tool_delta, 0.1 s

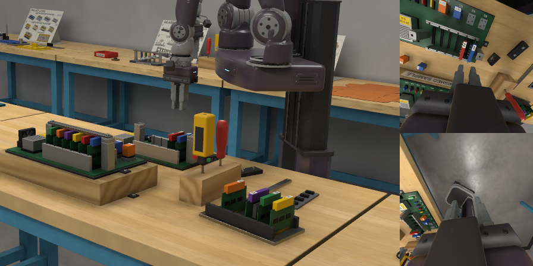R -26 287 2373, 0 100 0, 60 0 80, 40. L -48 370 1812, -1 100 1, 87 1 -49, 16. Base. Camera 1415, 1 24 97, 100 -4 0

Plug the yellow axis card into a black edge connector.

R500500500500500500500 L471525464499499478500 B500500500
